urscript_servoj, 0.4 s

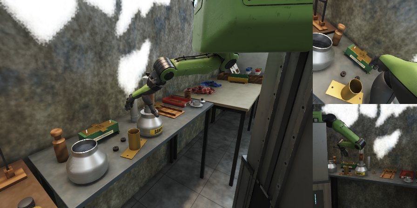R joints -39 46 138 -72 65, 293 -315 204, 0 -2 -100, 89 -46 1, 96, tips 15 -32 111, 21 124 112, 4 125 113, -13 125 110. Torso joints 909. Base. Camera 179 321 480, 7 -94 -34, -100 -7 -2
servoj([-0.6762, 0.7962, 2.4041, -1.2521, 1.1351])
rq_move(0)
set_thumb([0.015, -0.032, 0.111])
set_index([0.021, 0.124, 0.112])
set_middle([0.004, 0.125, 0.113])
set_ring([-0.013, 0.125, 0.110])
set_torso([0.909])
set_base([0.000, 0.000, 0.0000])

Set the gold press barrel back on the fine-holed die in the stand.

servoj([-0.5197, 0.6546, 2.1435, -1.1250, 0.9690])
set_thumb([0.015, -0.020, 0.118])
set_index([0.021, 0.105, 0.124])
set_middle([0.004, 0.105, 0.125])
set_ring([-0.013, 0.103, 0.122])
set_base([0.000, 0.000, 0.0001])
